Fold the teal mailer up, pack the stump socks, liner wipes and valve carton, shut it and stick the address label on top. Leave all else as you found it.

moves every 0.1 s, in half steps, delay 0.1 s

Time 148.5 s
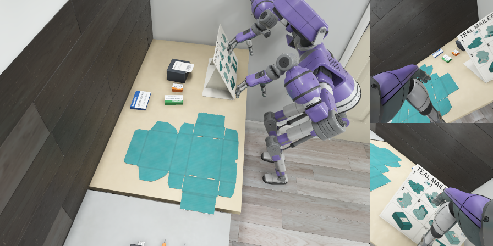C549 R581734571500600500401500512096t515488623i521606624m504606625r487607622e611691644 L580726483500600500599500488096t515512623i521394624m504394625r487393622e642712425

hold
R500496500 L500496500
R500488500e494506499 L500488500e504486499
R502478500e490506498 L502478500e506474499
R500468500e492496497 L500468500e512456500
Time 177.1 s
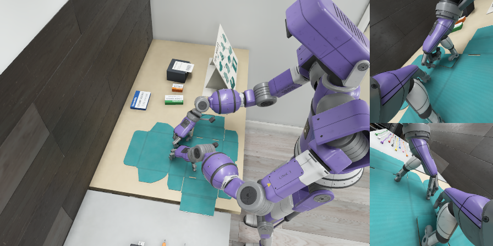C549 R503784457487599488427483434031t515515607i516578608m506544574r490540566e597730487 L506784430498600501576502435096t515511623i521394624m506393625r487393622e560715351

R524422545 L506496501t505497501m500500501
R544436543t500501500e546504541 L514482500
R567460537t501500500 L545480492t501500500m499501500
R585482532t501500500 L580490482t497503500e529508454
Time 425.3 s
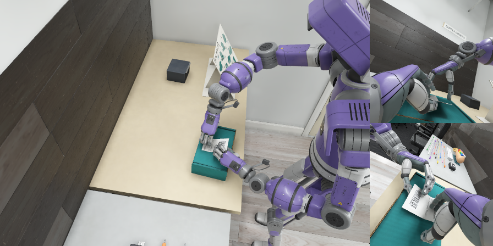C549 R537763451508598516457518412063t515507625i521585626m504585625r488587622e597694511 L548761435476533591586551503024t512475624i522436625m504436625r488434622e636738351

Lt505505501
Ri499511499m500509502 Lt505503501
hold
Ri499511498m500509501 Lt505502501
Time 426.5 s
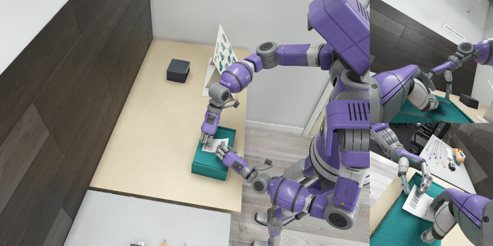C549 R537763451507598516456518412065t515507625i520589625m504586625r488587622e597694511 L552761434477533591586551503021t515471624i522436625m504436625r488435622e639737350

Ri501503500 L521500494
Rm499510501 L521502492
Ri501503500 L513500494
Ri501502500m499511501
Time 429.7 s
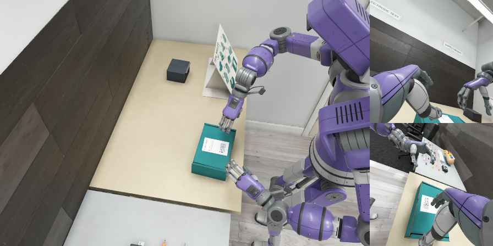C549 R561746461506599509438510422083t515498625i521596625m504596625r487597622e619687533 L558744400473526593578562506062t515492624i521415625m504414625r488414622e651723329

R528474561490530509500
R528474561490530509500
R521480546491524507500
R510492520
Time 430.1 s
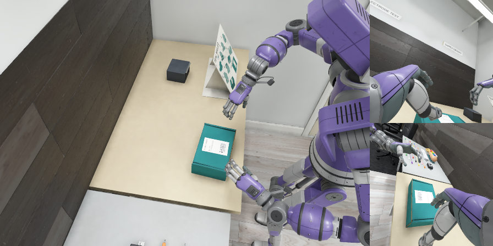C549 R566740472500600500423500437083t515498625i521596625m504596625r487597622e636682541 L558744400473526593578562506062t515492624i521415625m504414625r488414622e651723329

hold
hold
hold
hold
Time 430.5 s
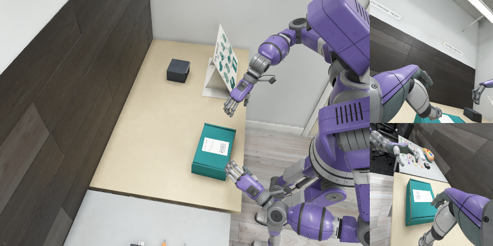C549 R566740473500600500422500437083t515498625i521596625m504596625r487597622e637682541 L558744400473526593578562506062t515492624i521415625m504414625r488414622e651723329

hold
L502500499
hold
hold
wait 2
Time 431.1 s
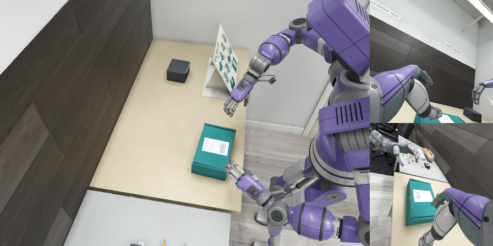C549 R566740473500600500422500437083t515498625i521596625m504596625r487597622e637682541 L558744400473526593578562506062t515492624i521415625m504414625r488414622e651723329

hold
hold
hold
hold
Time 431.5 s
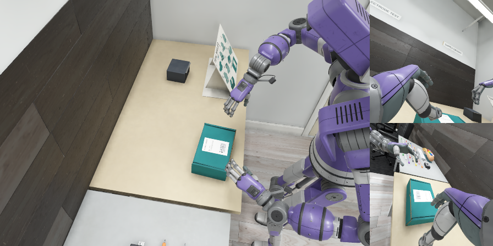C549 R566740473500600500422500437083t515498625i521596625m504596625r487597622e637682541 L558744400473526593578562506062t515492624i521415625m504414625r488414622e651723329

hold
hold
hold
hold
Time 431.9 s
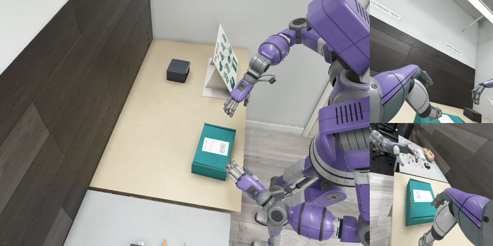C549 R566740473500600500422500437083t515498625i521596625m504596625r487597622e637682541 L558744400473526593578562506062t515492624i521415625m504414625r488414622e651723329

done
